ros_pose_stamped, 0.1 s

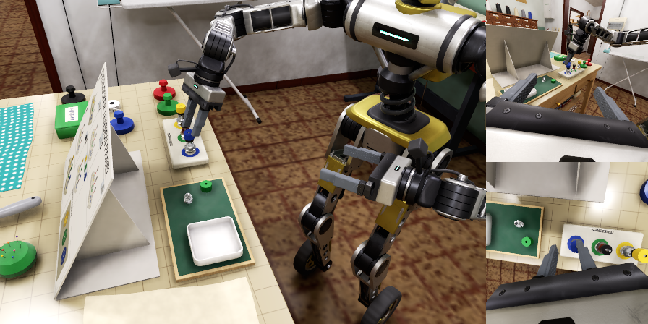R 527 -250 112, 38 -6 -92, -9 -100 2, 36. L 433 121 181, 26 -96 -7, -96 -25 -14, 110. Base. Camera 973 441 656, -52 -58 -63, -75 66 2
right_pose: {position: {x: 0.5269, y: -0.2501, z: 0.1116}, orientation: {x: 0.980, y: -0.044, z: 0.193, w: 0.020}}
right_gripper: {position: 0.0356}
left_pose: {position: {x: 0.4335, y: 0.1207, z: 0.1811}, orientation: {x: 0.551, y: -0.484, z: 0.569, w: 0.374}}
left_gripper: {position: 0.1100}
base: {forward: 0.0000, left: 0.0000, turn_left: 0.000}

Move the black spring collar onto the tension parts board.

right_pose: {position: {x: 0.5130, y: -0.2866, z: 0.1130}, orientation: {x: 0.964, y: -0.082, z: 0.250, w: 0.028}}
base: {forward: -0.0001, left: 0.0000, turn_left: 0.000}
